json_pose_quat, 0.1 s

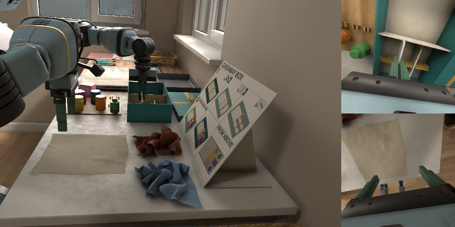R 402 -158 150, 0 0 -100, 0 -100 0, 110. L 618 273 73, 0 0 -100, 100 -1 0, 3. Base. Camera 552 -887 444, 15 92 -35, 99 -14 7
{"right": {"position": [0.402, -0.158, 0.150], "rotation": [0.000, -1.000, 0.000, -0.001], "gripper": 0.110}, "left": {"position": [0.618, 0.273, 0.073], "rotation": [0.000, 0.710, 0.704, -0.002], "gripper": 0.003}, "base": [0.000, 0.000, 0.000]}

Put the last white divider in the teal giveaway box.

{"left": {"position": [0.618, 0.273, 0.065], "gripper": 0.000}}
